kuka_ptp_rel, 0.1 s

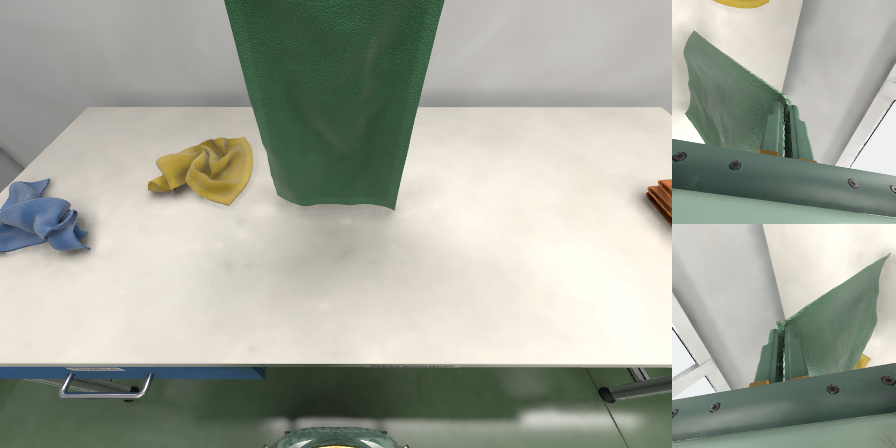R joints 127 27 -81 85 -138 111 111, 605 -130 1275, 66 0 -76, -76 0 -66, 4. L joints 114 23 -62 85 111 -129 9, 606 130 1277, 67 0 -75, 75 -1 67, 4. Torso joints 295. Base. Head 0 52. Camera 159 0 1323, 62 0 -79, 0 -100 0

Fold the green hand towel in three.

R: PTP_REL {A1 -0.37, A2 1.14, A3 0.12, A4 2.93, A5 0.12, A6 0.75, A7 1.37}
R: GRIP(3.6)
L: PTP_REL {A1 0.16, A2 1.07, A3 -1.06, A4 2.49, A5 1.69, A6 -0.32, A7 2.02}
L: GRIP(3.2)
